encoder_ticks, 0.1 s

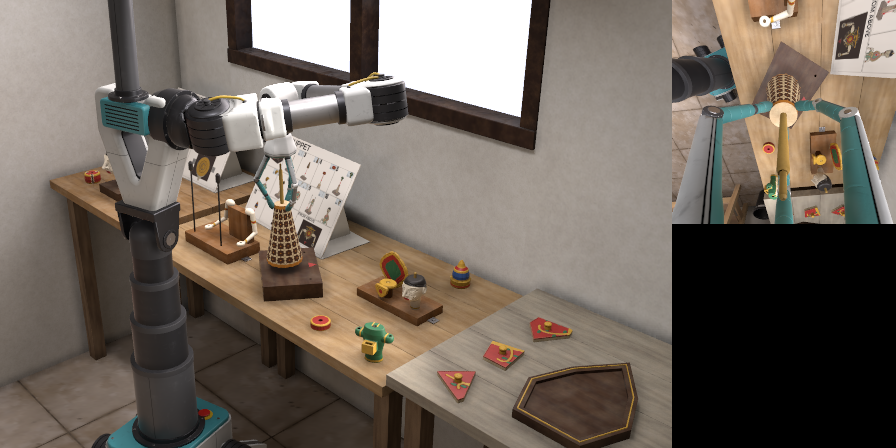R joints 104 54 -108 129 -90 79 -55, 347 -157 233, 1 -1 -100, 63 -78 1, 38, tips 0 -26 199, 22 12 199, -21 12 199. Torso joints 399. Base. Camera -1298 -1363 1104, 77 48 -42, 53 -85 0
3228,2660,815,3510,1022,2952,1418,38,0,-26,199,22,12,199,-21,12,199,399,0,0,2048

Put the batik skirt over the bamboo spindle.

3205,2658,802,3508,990,2932,1423,23,0,-7,193,-3,-3,189,3,-3,189,400,0,0,2048
